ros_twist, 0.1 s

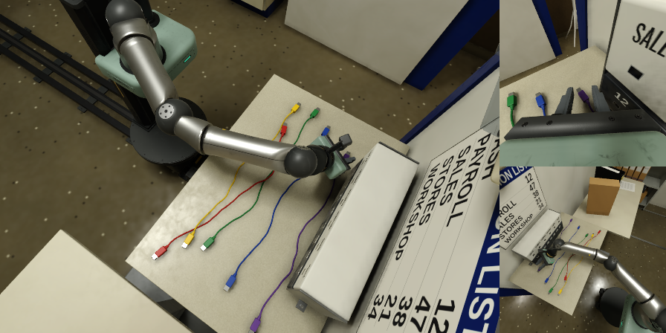R 820 26 839, 42 72 -56, 87 -50 1, 34. Base. Camera 758 -433 1569, -19 34 -92, 83 55 3

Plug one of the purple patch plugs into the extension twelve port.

twist: {linear: {x: 0.021, y: 0.025, z: -0.076}, angular: {x: 0.00, y: 0.00, z: 0.00}}
gripper: {position: 0.034}
cmd_vel: {linear: {x: 0.000, y: 0.000}, angular: {z: 0.00}}
